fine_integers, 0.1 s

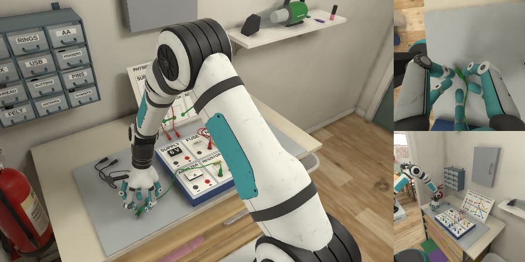R 539 110 42, -17 23 -96, 56 -77 -29, 36, tips 0 -27 132, 22 -7 143, 15 21 133, -15 21 133, -23 -7 143. Base. Camera -35 255 811, 66 -41 -63, -52 -85 1
53907,11008,4187,-27172,-8857,1331,3649,0,-2654,13210,2193,-748,14291,1538,2115,13254,-1511,2121,13265,-2254,-730,14308,0,0,0

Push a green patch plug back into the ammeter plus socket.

53914,11017,4137,-27172,-8857,1331,3633,0,-2650,13248,1893,-648,14191,1524,2102,13287,-1573,2176,13247,-1954,-630,14208,-7,0,-2
